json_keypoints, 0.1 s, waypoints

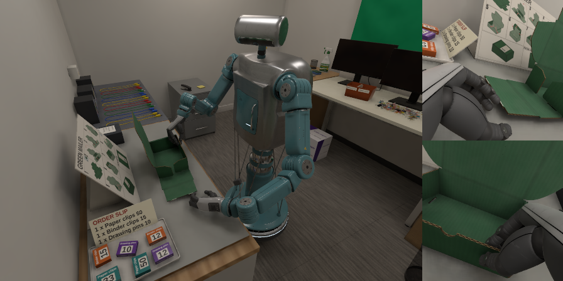R 497 -52 876, -5 40 -92, 98 -16 -13, 0, tips 15 39 124, 21 50 125, 5 52 125. L 511 293 836, -4 -91 -40, -100 5 0, 33, tips 15 -23 124, 21 -71 126, 4 -71 125. Base. Camera 719 895 1493, -33 -78 -54, -92 40 -1
{"right": {"points": [503.8, -99.9, 985.8, 487.4, -50.8, 877.1, 507.0, -54.0, 874.6], "thumb": [14.8, 38.6, 124.0], "index": [20.9, 49.7, 125.4], "middle": [4.9, 52.5, 125.0]}, "left": {"points": [516.0, 402.4, 884.6, 484.2, 293.9, 836.5, 537.2, 291.3, 836.4], "thumb": [15.1, -22.5, 124.4], "index": [21.0, -70.7, 125.5], "middle": [4.3, -70.6, 125.3]}, "base": [0.0, 0.0, 0.000]}

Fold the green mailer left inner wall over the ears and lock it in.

{"right": {"points": [529.6, -102.0, 1001.1, 496.9, -52.0, 896.5, 516.7, -55.3, 890.8], "thumb": [18.9, 65.8, 111.2], "index": [18.8, 31.4, 116.2], "middle": [4.9, 44.9, 121.4]}, "left": {"points": [516.5, 402.8, 884.5, 484.8, 294.3, 836.3, 537.5, 291.7, 836.3], "thumb": [14.9, -22.3, 124.4], "index": [20.9, -70.7, 125.5], "middle": [3.9, -69.8, 125.4]}, "base": [0.1, 0.0, 0.000]}
